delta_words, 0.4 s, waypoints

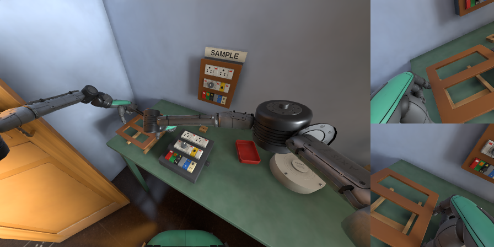R -109 444 407, -23 96 14, 50 -1 87, 43, tips 13 7 127, 13 87 127, 6 44 71, -10 40 63, -21 40 57. L -287 448 506, 26 96 -14, -49 1 -87, 57, tips 11 3 125, 14 -95 127, 6 -44 73, -10 -40 65, -21 -39 59. Base. Head 0 38. Camera 539, 0 69 72, 100 0 0

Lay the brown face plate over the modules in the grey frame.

R right 70 up 10 near 40 tipnear 1 ccw 1 open 2t502497499i502501499m500500495r500500496l500500497 L right 80 up 10 near 40 tipaway 0 close 24t504484501i501515501m500500496r500500496l501499496 B500500501 E498497
